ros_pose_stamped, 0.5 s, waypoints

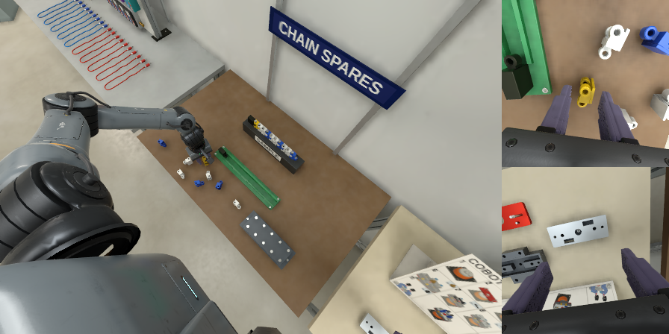R 340 -486 186, 0 0 -100, 0 100 0, 94. L 299 468 51, 0 0 -100, -98 21 0, 38. Base. Head 47 69. Camera 198 41 921, 25 26 -93, 73 -68 0
right_pose: {position: {x: 0.3399, y: -0.4861, z: 0.1865}, orientation: {x: 0.000, y: 1.000, z: 0.000, w: 0.000}}
right_gripper: {position: 0.0940}
left_pose: {position: {x: 0.2993, y: 0.4681, z: 0.0507}, orientation: {x: 0.628, y: -0.778, z: 0.000, w: 0.001}}
left_gripper: {position: 0.0381}
base: {forward: 0.0000, left: 0.0000, turn_left: 0.000}
head: {pan: 0.818, tilt: 1.199}

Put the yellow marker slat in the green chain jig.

right_pose: {position: {x: 0.3399, y: -0.4860, z: 0.1864}, orientation: {x: 0.000, y: 1.000, z: 0.000, w: 0.000}}
left_pose: {position: {x: 0.2988, y: 0.4687, z: 0.0403}, orientation: {x: 0.628, y: -0.778, z: -0.001, w: 0.001}}
base: {forward: 0.0000, left: -0.0001, turn_left: 0.000}
